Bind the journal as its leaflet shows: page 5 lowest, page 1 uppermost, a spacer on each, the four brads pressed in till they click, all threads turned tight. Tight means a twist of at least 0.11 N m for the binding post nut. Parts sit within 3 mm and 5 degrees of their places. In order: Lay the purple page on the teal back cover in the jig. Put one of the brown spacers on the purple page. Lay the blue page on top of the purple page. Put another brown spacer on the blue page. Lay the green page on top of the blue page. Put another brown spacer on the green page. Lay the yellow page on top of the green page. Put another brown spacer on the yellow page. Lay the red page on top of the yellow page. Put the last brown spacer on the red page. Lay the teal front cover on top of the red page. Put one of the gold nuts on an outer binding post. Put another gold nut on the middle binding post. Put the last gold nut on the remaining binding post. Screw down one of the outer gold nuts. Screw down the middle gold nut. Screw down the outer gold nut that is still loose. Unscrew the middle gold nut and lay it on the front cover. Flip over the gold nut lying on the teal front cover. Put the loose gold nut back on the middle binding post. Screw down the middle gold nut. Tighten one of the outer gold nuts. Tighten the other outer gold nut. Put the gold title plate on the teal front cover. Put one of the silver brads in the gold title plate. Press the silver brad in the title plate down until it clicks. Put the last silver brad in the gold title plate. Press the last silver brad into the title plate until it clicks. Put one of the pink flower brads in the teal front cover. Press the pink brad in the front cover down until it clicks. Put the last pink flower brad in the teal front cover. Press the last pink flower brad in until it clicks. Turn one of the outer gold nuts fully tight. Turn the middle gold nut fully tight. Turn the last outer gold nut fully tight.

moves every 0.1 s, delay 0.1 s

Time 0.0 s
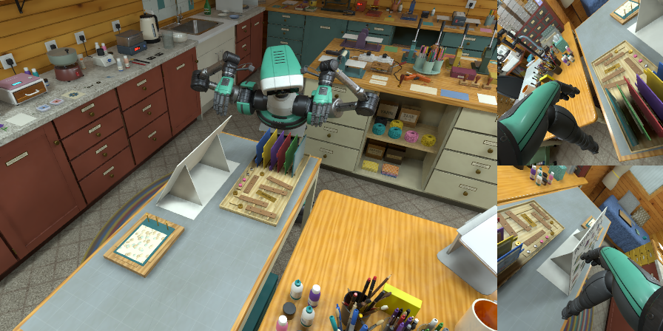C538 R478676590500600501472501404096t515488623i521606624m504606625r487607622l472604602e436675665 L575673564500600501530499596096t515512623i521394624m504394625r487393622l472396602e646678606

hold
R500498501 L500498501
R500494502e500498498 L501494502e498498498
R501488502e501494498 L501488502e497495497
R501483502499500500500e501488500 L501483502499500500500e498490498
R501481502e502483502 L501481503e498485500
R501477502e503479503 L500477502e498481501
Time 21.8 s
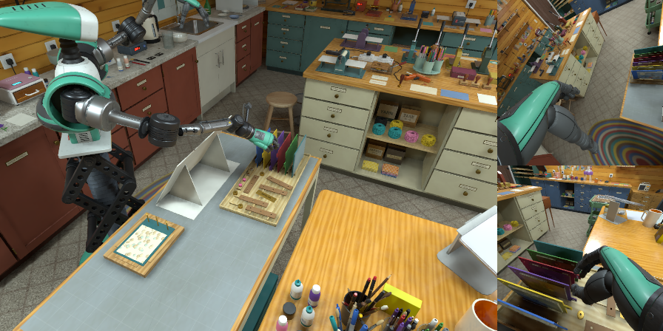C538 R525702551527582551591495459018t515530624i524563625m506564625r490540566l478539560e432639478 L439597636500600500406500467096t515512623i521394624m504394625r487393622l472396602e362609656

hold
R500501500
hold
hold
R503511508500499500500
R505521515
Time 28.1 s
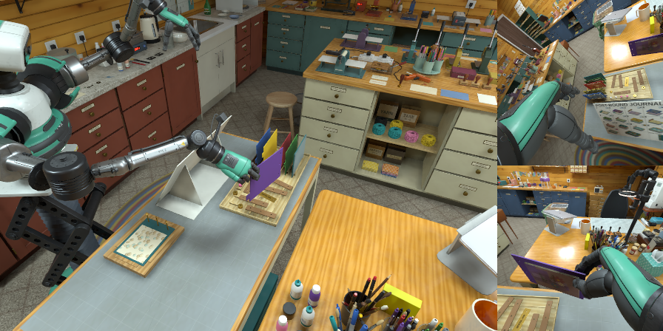C538 R504663453540581543578495437000t515540624i524556625m507555625r489542556l478542551e396624408 L438595551501600501400501494096t515512623i521394624m504394625r487393622l472396602e372610594

hold
hold
Rt507547467i494474486r500501500
hold
hold
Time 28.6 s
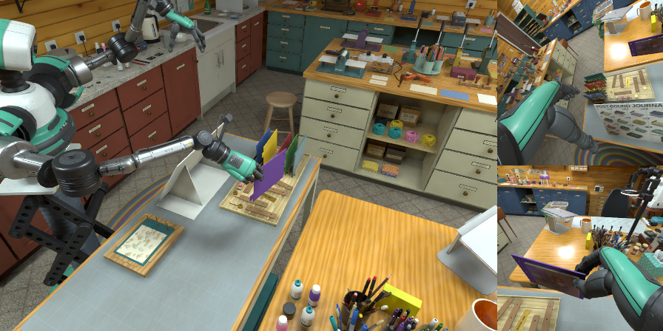C538 R507665455539582542578495438000t515540624i524556625m507555625r489542556l478542551e397624409 L442597554500600500400500494096t515512623i521394624m504394625r487393622l472396602e372610594

hold
hold
hold
R485508493504499506500
R469516487508498513500 L499501501
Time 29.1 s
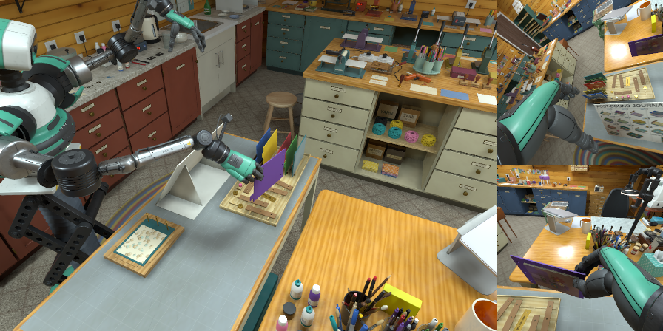C538 R507665455539582542578495438000t515540624i524555625m507555625r490543556l478542551e397625410 L442597554500600500400500493096t515512623i521394624m504394625r487393622l472396602e372610594

R461522482511497517500
R462522483512497518500
R462523483512497518500
R461522483511496518500e470504460
R460522483511496517500e470504463
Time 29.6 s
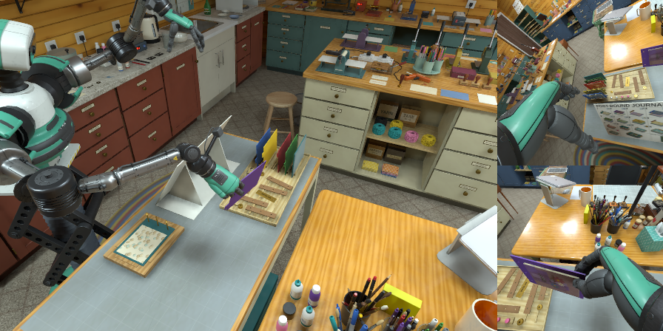C538 R488673447516581557578525442000t515540624i524555625m507555625r490543556l478542551e389627394 L441597554500600500400500494096t515512623i521394624m504394625r487393622l472396602e372610595

R459522482511497517500e470505466
R458522482512497518500
R458522482512496518500
R458523482512496518500
R457523482512497517500
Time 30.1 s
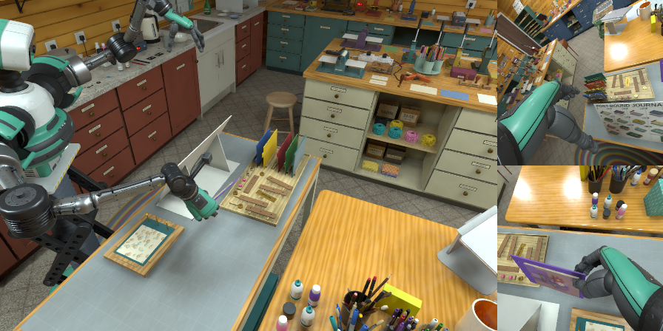C538 R467683438491570571568556453000t515540624i524555625m507555625r490543556l478542551e379630382 L441597554500600500400500494096t515512623i521394624m504394625r487393622l472396602e372610595

R456524482511497518500
R455524482511497518500 L502501501
R454524482511497518500
R452526482512497517500
R452526482511497517500
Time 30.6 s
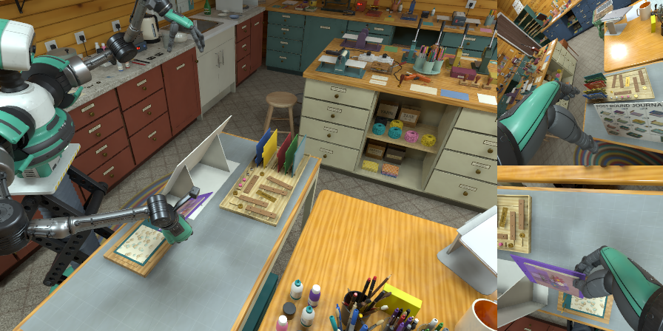C538 R444694428469550581550581469000t515540624i524555625m507555625r490543556l478542551e368634374 L442597554500600500400500494096t515512623i521394624m504394625r487393622l472396602e372610595

R452527483510497517500
R453527484510498517500e479500490
R452528484510498516500
R453528484509498516500
R452530485508498515500
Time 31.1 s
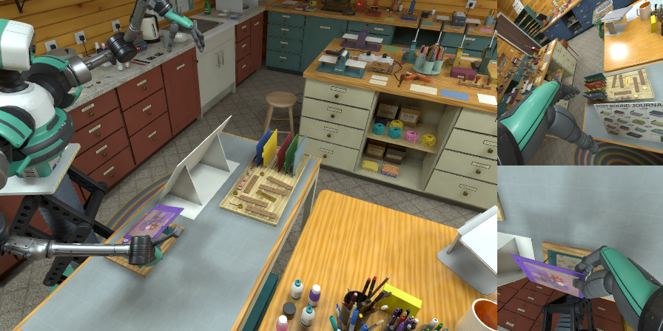C538 R420705419456524586525596486000t515540624i524555625m507555625r490543556l478542551e359636369 L442597554500600500400500494096t515512623i521394624m504394625r487393622l472396602e372610595

R453531487507499515500
R456530488506500514500
R472520493504500509500
hold
hold
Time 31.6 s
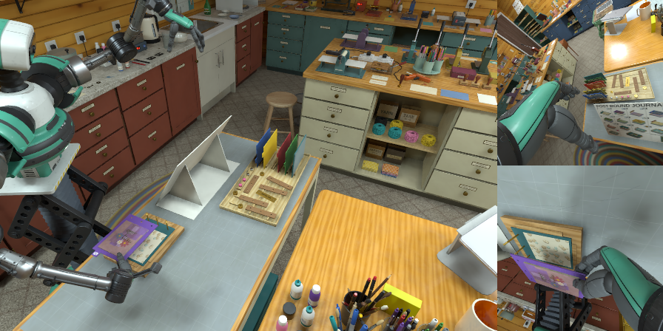C538 R398718412451503587502600497000t515540624i524555625m507555625r490543556l478542551e354639368 L441597553500600500400500494096t515512623i521394624m504394625r487393622l472396602e372610595

hold
hold
R501501501t508547467i494474485m498476485
R502501503
R510502511
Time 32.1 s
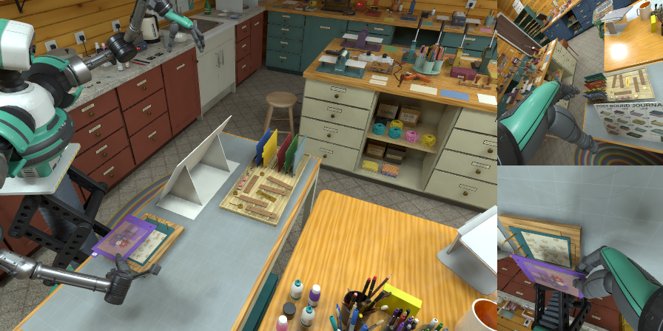C538 R398718412451503587502600497000t515540624i524555625m506555625r490543556l478542551e354639368 L442597554500600500400500494096t515512623i521394624m504394625r487393622l472396602e372610595

R520504521499499500500
R526505527
R525505527
R518506520499500501500
R510507511
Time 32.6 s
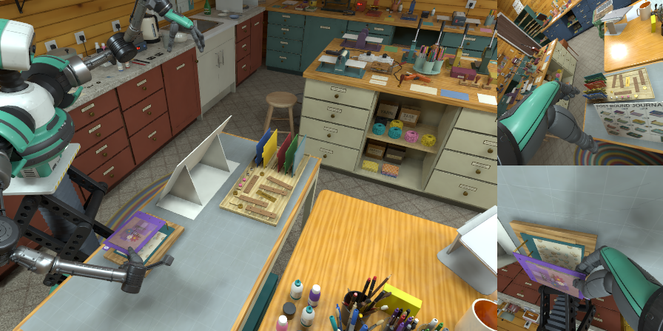C538 R406720421450504587502600496000t515540624i523556625m506555625r490543556l478542551e361644372 L442597554500600500400500494096t515512623i521394624m504394625r487393622l472396602e372610595

R504506504
hold
hold
hold
hold
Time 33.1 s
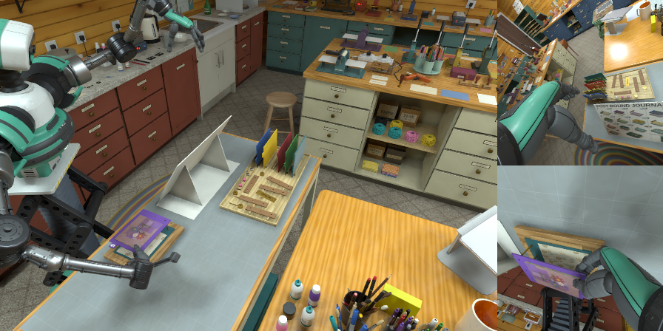C538 R408722423450504587501600496000t515540624i523555625m506555625r490543556l478542551e364645374 L441597554500600500400500494096t515512623i521394624m504394625r487393622l472396602e372610595

hold
R502501502
hold
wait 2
R501503502500501498500
R501505502500501497500t507546468i495473485
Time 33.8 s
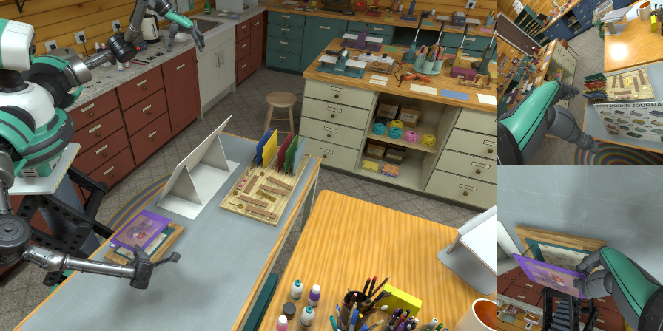C538 R409722423450504587501600496000t515540624i523555625m506555625r490543556l478542551e364645374 L442597554500600500400500494096t515512623i521394624m504394625r487393622l472396602e372610595

R500505502500501498500
R501505502
R502505502
R502505502
R501506502
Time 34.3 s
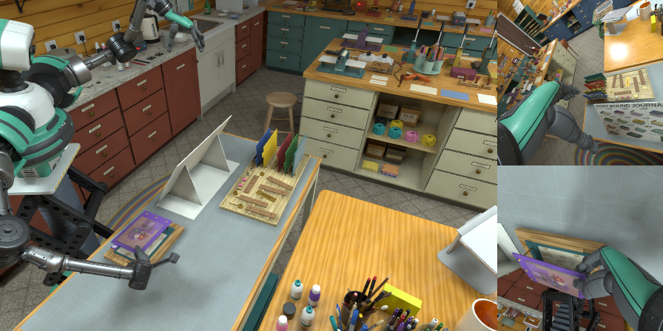C538 R409724424452506587504600496000t515540624i523555625m506555625r490543556l478542551e363646374 L441597554500600500400500494096t515512623i521394624m504394625r487393622l472396602e372610595

R500507501
R500506501
Re499498498
hold
hold
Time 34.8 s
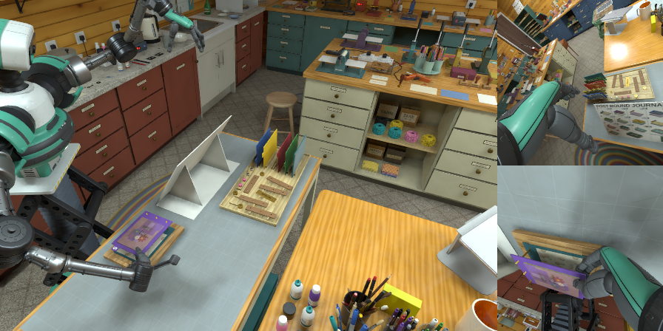C538 R409726424452506587504600496000t515540624i523555625m506555625r490543556l478542551e364647375 L442597554500600500400500494096t515512623i521394624m504394625r487393622l472396602e372610595

hold
R501503502494500503500
R502504503489500505500t505537479i496479489m499482490
R503502504490500505500t501514495i499493497m500493497
R502500503t501499500i500501500m500500499
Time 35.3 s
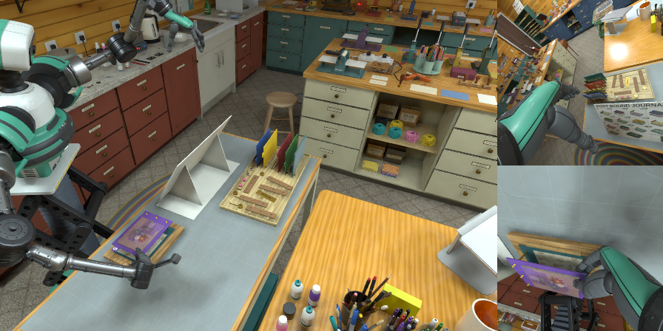C538 R409727424451510587501599489000t514540624i523555625m506556625r490543556l478542551e365646375 L441597554500600500400500494096t515512623i521394624m504394625r487393622l472396602e372610595

Rt501499500i499502500m499500499 L502502502
R501500502499500500500t501498500i499502500m499500499
R502500501494500497500t501498500i500502500m500501500
R502501500489499494500t501494500i500505500m500504500r500499501l500499501
R502501499486498492500t501494500i501504500m500505499r500499502
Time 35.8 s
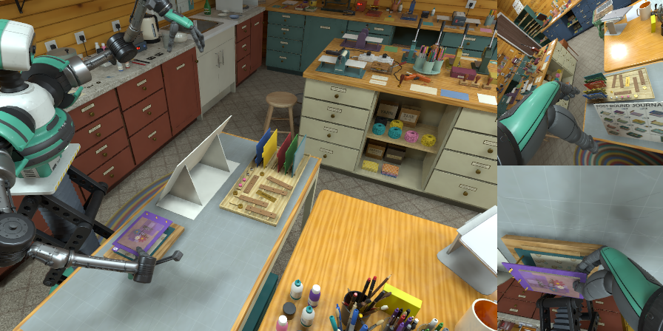C538 R409726424451516586500598482007t514537624i523558625m506559626r490543556l478542551e365645375 L442597554500600500400500494096t515512623i521394624m504394625r487393622l472396602e372610595

R502501500485498493500t501496500m500505499r500498506l501498505
R502501499485499493500m501503499r500499504l501499504
R502501500486499493500m501501500l501499506
R502502500491499495500m501499500r500498503
Rm500498500r500498503l501499504
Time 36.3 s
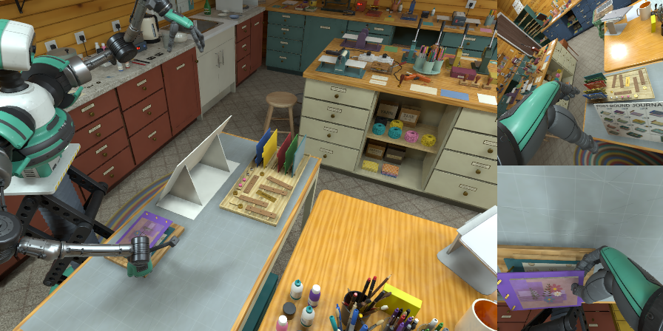C538 R410728423453542578514590459017t515532624i524562625m506565625r490541561l478540556e362640371 L441597554500600500400500494096t515512623i521394624m504394625r487393622l472396602e372610595

Rm500498500r500499503l500500502
hold
Rr500501502
R502500498t500497500i500503500m500502500
R506499491l501500500
R510496484i500503500
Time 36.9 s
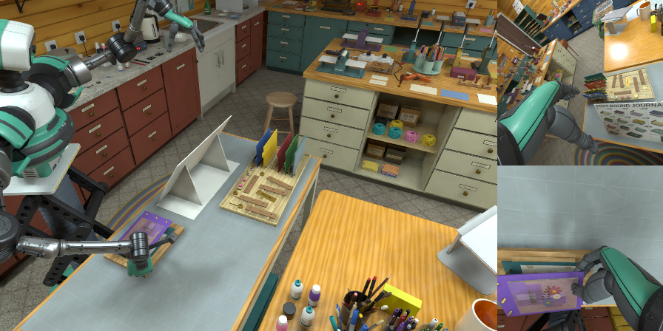C538 R410728423454546576516589457016t515531624i524562625m507563625r490540565l478539560e362639371 L442597554500600500400500494096t515512623i521394624m504394625r487393622l472396602e372610595

R512491481
R512482481
R512472481
R510473485
R506484492
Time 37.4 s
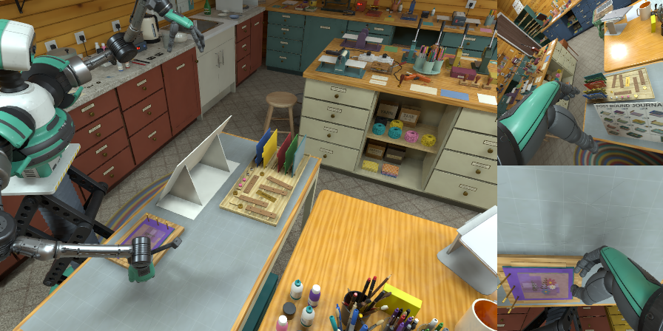C538 R415721413454546576516589457022t515529624i524565625m507565625r490540566l479539560e361637370 L442597554500600500400500494096t515512623i521394624m504394625r487393622l472396602e372610595

hold
hold
R501502502
hold
hold
R496479506
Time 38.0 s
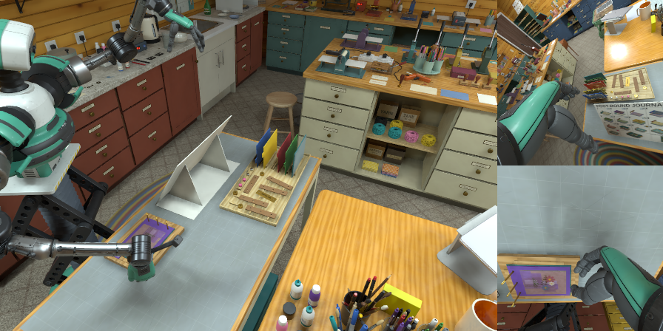C538 R417716411454546576516589457022t515528624i524565625m507565625r490540566l479539560e361636370 L442597554500600500400500494096t515512623i521394624m504394625r487393622l472396602e372610595

R492457509
R490443511
R489443512
R490443512
R491443512
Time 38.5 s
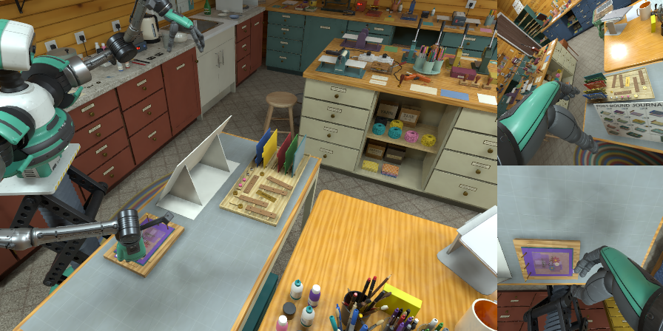C538 R412694415454546576516588456022t515528624i524565625m507565625r490540566l479539560e353630366 L441597554500600500400500494096t515512623i521394624m504394625r487393622l472396602e372610595

R491443512
R490443512501500501500
R490443512
R491447511
R495466508
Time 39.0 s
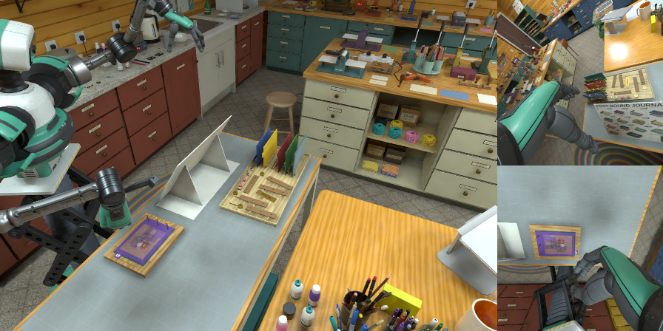C538 R406665420454546576516588456022t515528624i524565625m507565625r490540566l479539560e348625364 L441597554500600500400500494096t515512623i521394624m504394625r487393622l472396602e372610595

R499487504
hold
hold
R502501501
hold
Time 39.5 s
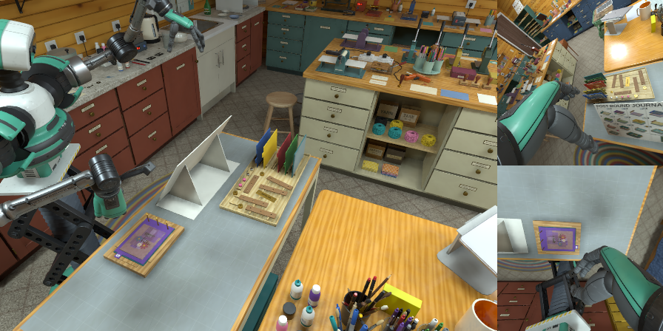C538 R405659421454546576516589457022t515528624i524565625m507565625r490540566l479539560e347624364 L442597554500600500400500494096t515512623i521394624m504394625r487393622l472396602e372610595

B501501501
B502502502
B503503503
B504504503
B505505504
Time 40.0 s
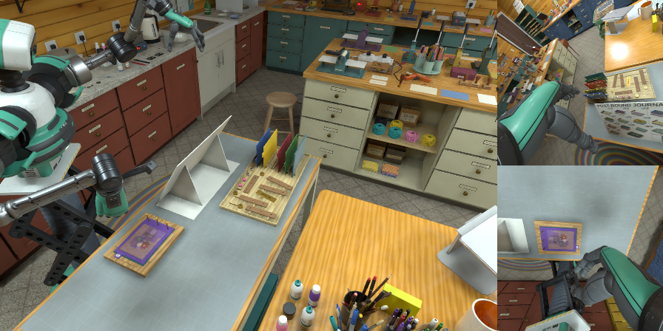C538 R406659422453545576516589457022t515528624i524565625m507565625r490540566l479539560e349624365 L442597555500600500400500493096t515512623i521394624m504394625r487393622l472396602e372610595

B506506505
B507506506
B507507506
B508508507
B508508508
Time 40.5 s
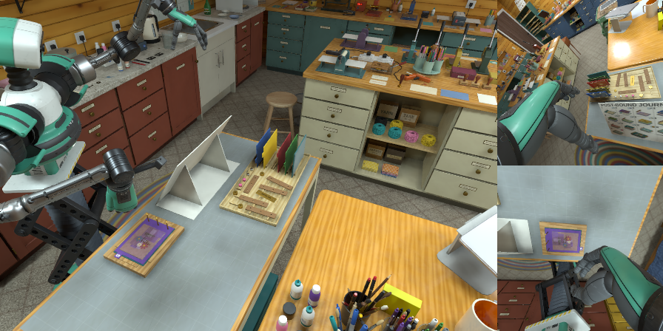C538 R410659427451545575517589457022t515528624i524565625m507565625r490540566l479539560e353624368 L444597561500600500400500491096t515512623i521394624m504394625r487393622l472396602e372610600

B508508508
B508508508
B508508509
B508508509
B507508509
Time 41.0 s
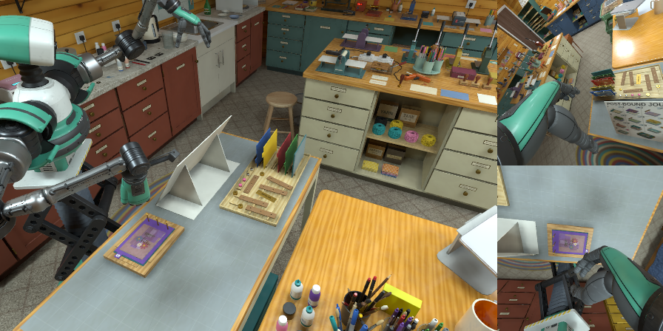C538 R416659434449545573518589457022t515528624i524565625m507565625r490540566l479539560e358624373 L446598569499600500401499488096t515512623i521394624m504394625r487393622l472396602e372610606

L497501497 B500500500
R498502496
hold
hold
hold
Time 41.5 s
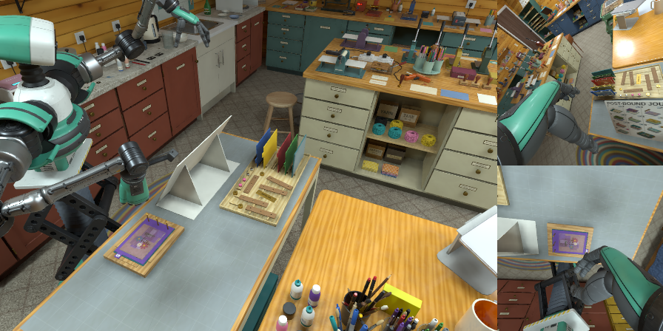C538 R415659433449545573518589457022t515528624i524565625m507565625r490540566l479539560e357624373 L445597568500600500401500488096t515512623i521394624m504394625r487393622l472396602e372610607

R499500502
hold
hold
hold
hold
R498500501 L498501501
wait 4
B501502501
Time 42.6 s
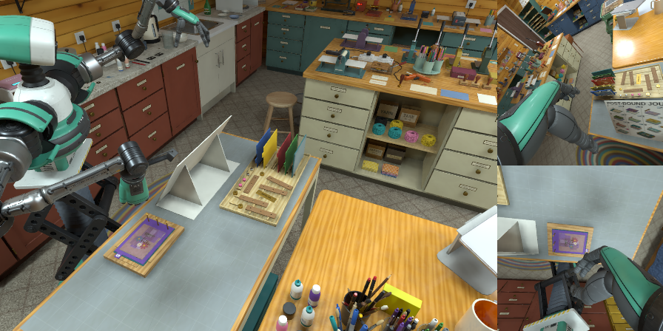C538 R415659433449545573518589457022t515528624i524565625m507565625r490540566l479539560e357624373 L445597568500600500401500488096t515512623i521394624m504394625r487393622l472396602e372610607

B505509508
B513521520
R500500503 L500503504
hold
R499502496
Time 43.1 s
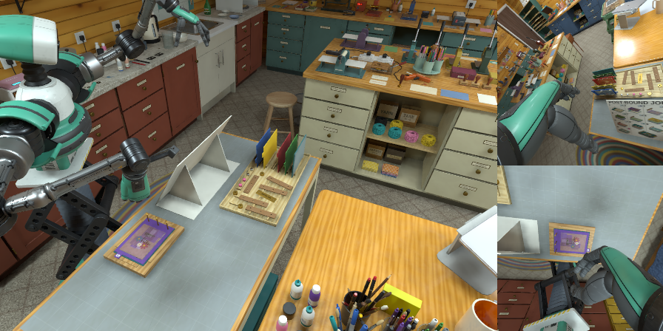C538 R416659436449546573518588457022t515528624i524565625m507565625r490540566l479539560e358624374 L445598571500600500401500488096t515512623i521394624m504394625r487393622l472396602e371611609

hold
hold
hold
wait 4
R498501501 L498501501
L498501501500500500500
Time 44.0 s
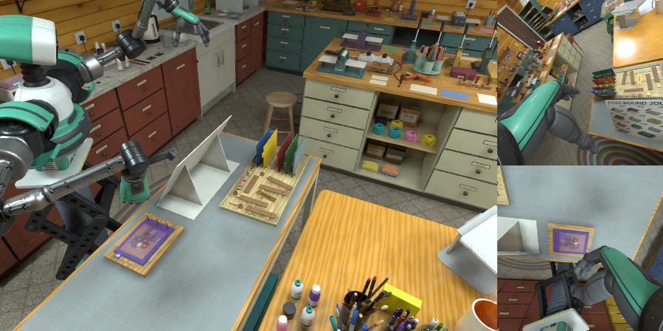C538 R415659434449545573518589458022t515528624i524565625m507565625r490540566l479539560e357624373 L445597569500600500401500488096t515512623i521394624m504394625r487393622l472396602e371610608

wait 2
R500500502
hold
B495503500
B487508500
B481513500
